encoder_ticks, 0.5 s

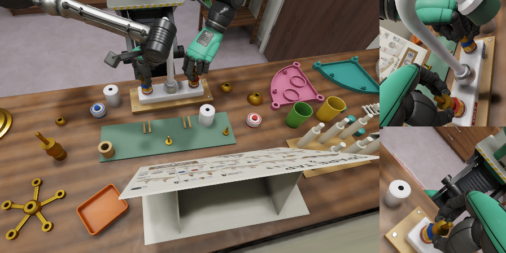R joints 96 17 -99 82 116 -105 -132, 410 -49 864, 0 0 -100, -95 -30 0, 18, tips 15 31 124, 24 63 125, 6 64 125, -10 40 62, -21 40 56. L joints 96 66 -103 131 65 -44 24, 408 104 865, 0 -1 -100, -65 76 -1, 19, tips 15 -30 124, 23 -64 125, 7 -63 125, -10 -40 62, -21 -40 56. Torso joints 223. Base. Camera 887 -40 1335, -52 15 -84, 22 98 5
3136,2247,917,2977,3364,855,551,18,15,31,124,24,63,125,6,64,125,-10,40,62,-21,40,56,3136,2804,880,3542,2787,1551,2316,19,15,-30,124,23,-64,125,7,-63,125,-10,-40,62,-21,-40,56,223,0,0,2048

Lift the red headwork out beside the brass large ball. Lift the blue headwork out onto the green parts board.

3140,2248,921,2979,3368,849,553,3,16,44,121,23,56,123,6,59,123,-10,41,58,-21,41,52,3142,2805,885,3544,2799,1544,2312,3,16,-43,121,23,-58,124,6,-56,123,-10,-41,57,-21,-41,52,224,0,0,2048
